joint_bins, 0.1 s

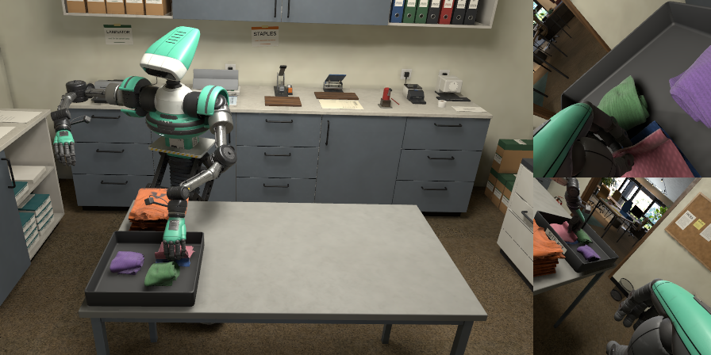R joints 97 89 -95 121 103 -34 -18, 471 -245 218, 23 21 -95, 71 64 31, 26, tips 15 27 124, 21 67 125, 4 68 125, -13 68 122, -27 70 110. L joints 58 28 -38 53 29 -61 31, 690 328 44, -2 -1 -100, -95 -31 3, 4, tips 15 -39 123, 21 -58 125, 4 -58 125, -13 -58 122, -28 -59 109. Torso joints 286. Base. Camera 1856 1042 1012, -86 -27 -44, -32 95 3

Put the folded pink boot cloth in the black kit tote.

128 128 128 128 128 128 128 69 128 128 128 128 128 128 128 128 128 128 128 128 128 128 128 127 128 128 129 124 132 131 49 128 127 128 128 131 127 128 131 128 128 130 128 128 130 128 128 128 128 128
